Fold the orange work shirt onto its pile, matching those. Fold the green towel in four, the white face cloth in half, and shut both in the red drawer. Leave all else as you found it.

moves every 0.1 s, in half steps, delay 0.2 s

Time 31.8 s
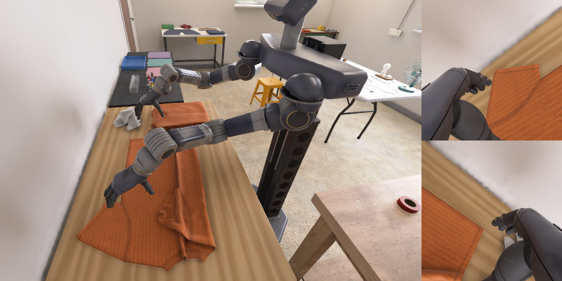C539 R426638463500600500402500478096t515488623i521606624m504607625r488607622l472603603e493615530 L440638344500600500598500522096t515512623i521395624m504394625r488394622l472395602e507616405

B532500500
B522500500
B510500500
hold
hold
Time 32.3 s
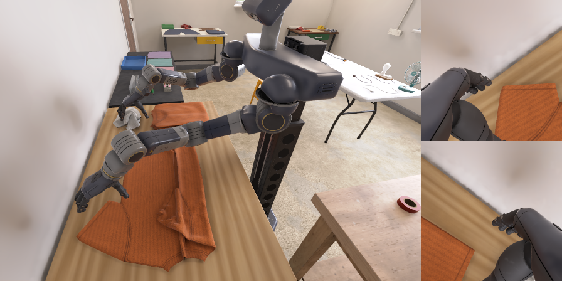C539 R412638460500600500402500478096t515488623i521606624m504607625r488607621l472603603e480615527 L425638341500600500598500522096t515512623i521395624m504394625r488394622l472395602e493616402

hold
hold
hold
hold
hold
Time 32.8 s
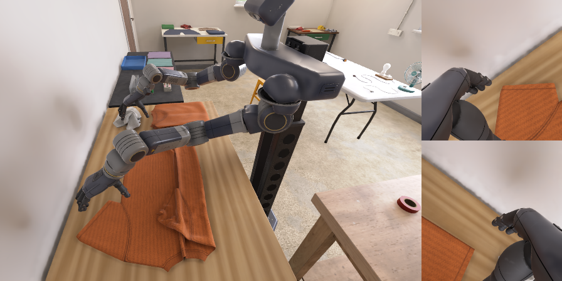C539 R413637460500600500402500478096t515488623i521606624m504607625r488607622l472603603e479615527 L426637341500600500598500522096t515512623i521395624m504394625r488394622l472395602e493616402

hold
hold
hold
hold
R502504499 L502504499
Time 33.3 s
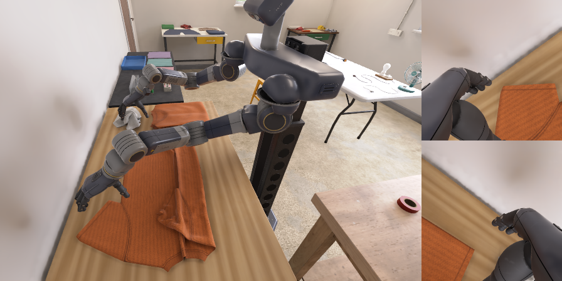C539 R413637460500600500402500478096t515488623i521606624m504607625r488607622l472603603e479615527 L426637341500600500598500522096t515512623i521395624m504394625r488394622l472395602e493616402

R502516499e499518498 L502516499e499516498
R503530500e497532500 L503530500e499532498
R503534500e496536498 L503534500e499538498
R502524499e496528498 L502526499e499528498
R503510498
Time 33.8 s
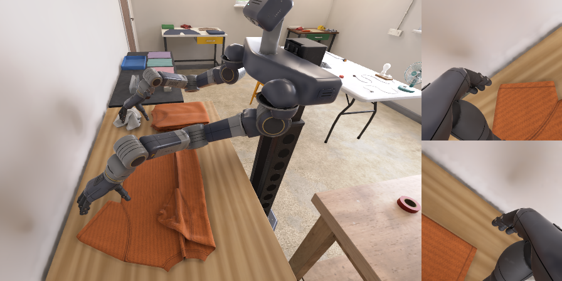C539 R413642460500600500402500478096t515488623i521606624m504607625r488607622l472603603e479619527 L426642341500600500598500522096t515512623i521395624m504394625r488394622l472395602e493620402

hold
hold
hold
hold
hold
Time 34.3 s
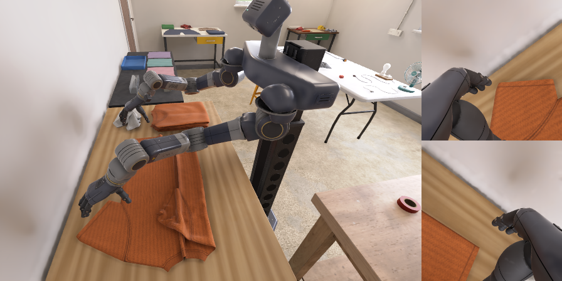C539 R413645460500600500402500478096t515488623i521606624m504607625r488607622l472603603e479623527 L426645341500600500598500522096t515512623i521395624m504394625r488394622l472395602e493624402

hold
R499504498t500513501i500493501m500492500r500492500l500494503 L497504500500504500500t500488501i500510501m500507500r500508500l500506503
R494510499t500517501i500488501m500488500r500488500l500490505 L490510500500508500500t500483501i500515501m500512500r500512500l500509505
R492518499t500516501i500487500m500488500r500488500l500490505 L480518499500514500500t500485501i500513500m500512500r500512500
R488524496t500513500i500488500m500488500r500488500l500489503 L473524500500518500500t500487500i500511500m500512500r500512500l500506503
R486526498t500513500i500488500m500488500r500488500l500489501 L470526499500520500500t500486500i500512500m500512500r500512500l501509503
R486526498t500512500i500487500m500488500r500488500l500487500 L470526499501520502500t500487500i500512500m500512500r500512500l501511502
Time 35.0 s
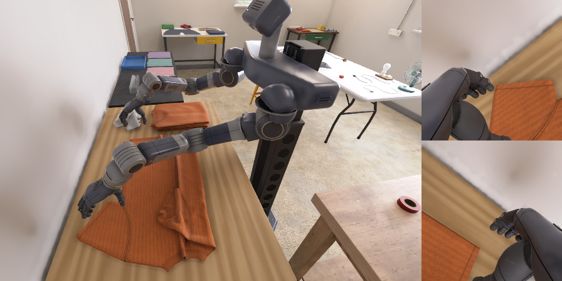C539 R411648460500600500402500478073t515505624i521592625m504594625r488594622l472592608e479624526 L423648341500600500599500514073t515496624i521410625m504406625r488406622l472404606e492624398

R486526498t500504500i500488500m500488500r500488500l500496500 L471526501501520502500t500496500i500510500m500512500r500512500l500511501
R486524498t500502500i500495500m500494500r500495500l500496500 L471526501500520500500t500498500i500505500m500505500r500505500l500511500
R484526499t500502500i500496500m500495500r500495500 L470526499498520501500t500498500i500503500m500505500r500505500l500505500
R486526498m500496500r500497500l500497500 L470526499500520503500m500504500l500504500
R486526498t500502500m500499500 L470526499501518502500i500502500m500501500
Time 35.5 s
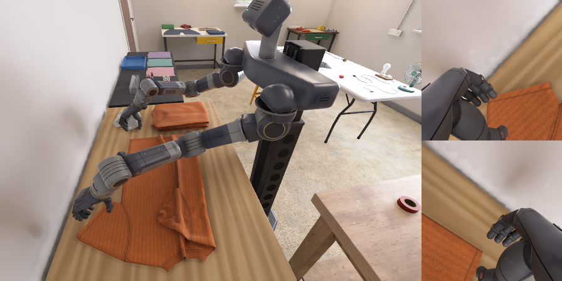C539 R406655459500600500402500478046t515516624i521576625m504578625r488578622l472579609e480627524 L414656341501600500600499495046t515484624i521425625m504422625r488422622l473421609e490622391

R486524498t501514498i500492499m500496499e497500495 L471524501500518500500t501487498i500508499m500504499
R486524498t500503500i500498500m500499500 L471524501500520500500t500496500i500503500m500502500
R487524499t501511498i500494499m500496499 L471524501500520503500t499502500i500498500m500501500
R489522498t499494501i500504501m500501501 L476522500500516503500t499506501
R492516499 L481516501500512500500
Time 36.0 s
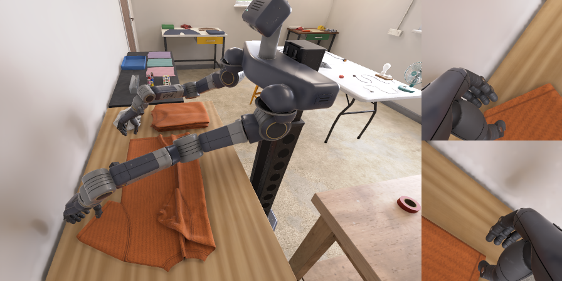C539 R402663459500600500402500478032t516525624i521571625m504574625r488575622l472577609e479628522 L405663342501600500597500476032t516475624i521430625m504427625r488425622l472423609e488618380

R494510499 L488508501500510500500
R497506500i500502500 L494506499
R500502500
hold
hold
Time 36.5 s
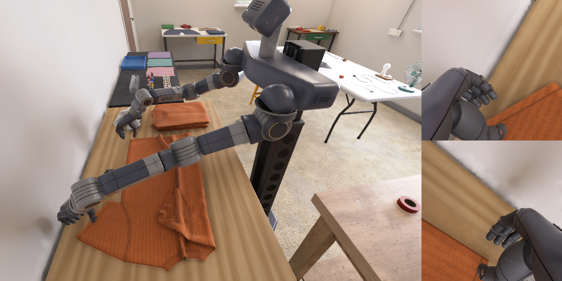C539 R399667459500600500402500478039t515520624i521574626m504574626r488575622l472577609e479629521 L400667342500600500595500468040t515481625i521426625m504426625r488425622l472423609e487614374

L504498502500502500500
hold
R503498500500498500500
hold
hold
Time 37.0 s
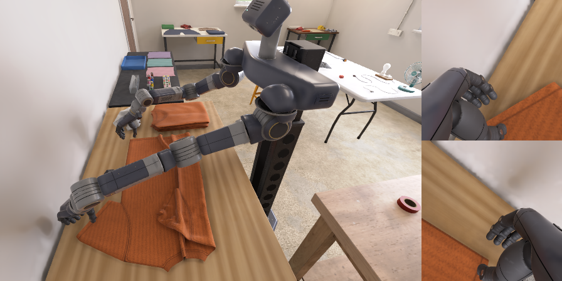C539 R399667459500600500403500478040t515520624i521574626m504574626r488575622l472577609e479629521 L400667342500600500594500467040t515481625i521426625m504426625r488425622l472423609e487614373

R500508500 L500508500
R497516500 L497516502
R497520500 L498520504
R498518501 L498518504
R498514501 L500514503
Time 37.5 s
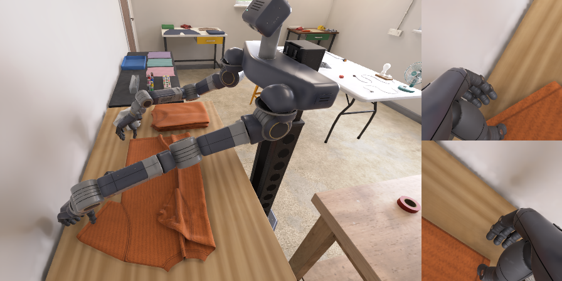C539 R399670459500600500403500477040t515520624i521574626m504574626r488575622l472577609e480630520 L399670342500600500594500467040t515481625i521426625m504426625r488425622l472423609e487614372

R500512500 L498510501
R500512500 L501510502
R502514499 L503512500
R503512500 L506512501
R503510500 L504510499
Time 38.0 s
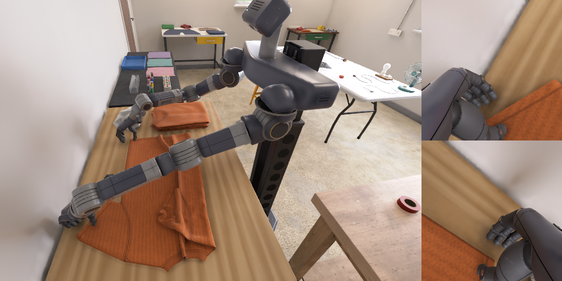C539 R398673459500600500403500477040t515520624i521574626m504574626r488575622l472577609e480631520 L398673342500600500594500467040t515481625i521426625m504426625r488425622l472423609e488614370

hold
hold
Rt500499500 L503506500t500501500
hold
Rt500504500i500495500m500495500r500496500l500496500 L504506502t500495500i500504500m500504500r500504500l500505500
